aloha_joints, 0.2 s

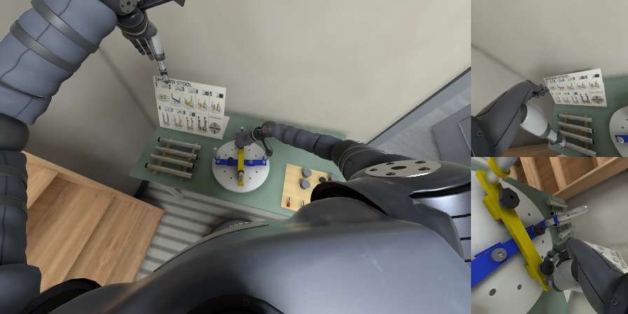R joints 29 40 -57 74 86 -35 -88, 532 -208 86, 37 -4 -93, 10 100 0, 12, tips 8 28 124, 23 66 126, 7 44 69, -10 40 63, -22 41 56. L joints 87 17 -67 91 52 -97 63, 603 24 539, 0 0 -100, -100 0 0, 96, tips 15 12 123, 21 -106 124, 4 -106 125, -13 -107 122, -28 -104 102. Torso joints 845. Base. Head -20 62. Camera 111 -22 819, 44 -16 -88, -34 -94 0
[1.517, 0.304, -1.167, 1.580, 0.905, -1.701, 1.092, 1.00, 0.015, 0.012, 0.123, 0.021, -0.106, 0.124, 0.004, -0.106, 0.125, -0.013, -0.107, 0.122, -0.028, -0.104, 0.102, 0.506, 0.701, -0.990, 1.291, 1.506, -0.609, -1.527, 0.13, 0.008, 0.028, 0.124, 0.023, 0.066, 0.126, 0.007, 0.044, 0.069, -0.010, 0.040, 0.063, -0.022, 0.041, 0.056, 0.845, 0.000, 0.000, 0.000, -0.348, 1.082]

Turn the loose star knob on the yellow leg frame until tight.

[1.517, 0.305, -1.167, 1.581, 0.905, -1.702, 1.093, 1.00, 0.015, 0.012, 0.123, 0.021, -0.106, 0.124, 0.004, -0.106, 0.125, -0.013, -0.107, 0.122, -0.028, -0.104, 0.102, 0.506, 0.702, -0.988, 1.294, 1.511, -0.609, -1.529, 0.00, 0.021, 0.045, 0.118, 0.018, 0.047, 0.119, 0.007, 0.044, 0.069, -0.010, 0.040, 0.063, -0.021, 0.041, 0.055, 0.845, 0.000, 0.000, 0.000, -0.345, 1.081]
